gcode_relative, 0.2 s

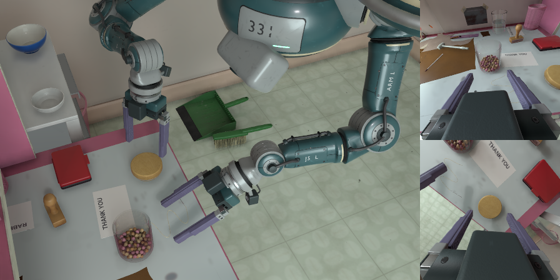R 248 -225 89, 13 -2 -99, -15 -99 0, 80. L 392 -92 61, 57 -65 -50, -75 -66 0, 80. Camera 863 155 869, -64 -23 -73, -36 93 2

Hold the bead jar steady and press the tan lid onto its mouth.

T1 G91 G1 X0.4 Y-0.3 Z-0.4
